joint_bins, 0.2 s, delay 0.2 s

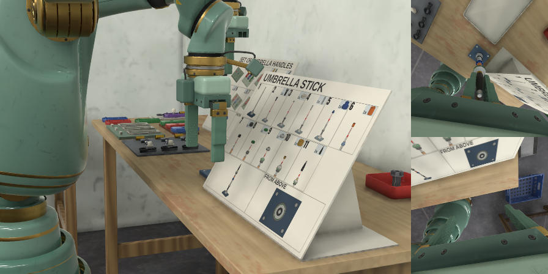R joints 13 130 -32 140 113 -49 46, 291 -407 162, 0 0 -100, 0 -100 0, 110. L joints 114 1 -90 82 -115 112 69, 473 -60 265, 0 -1 -100, 43 -91 1, 16. Torso joints 253. Base. Camera -28 -1226 353, 36 91 -19, 93 -36 1

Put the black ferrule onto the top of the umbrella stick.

128 128 128 128 128 128 128 255 128 128 128 128 128 128 128 20 128 128 128 128
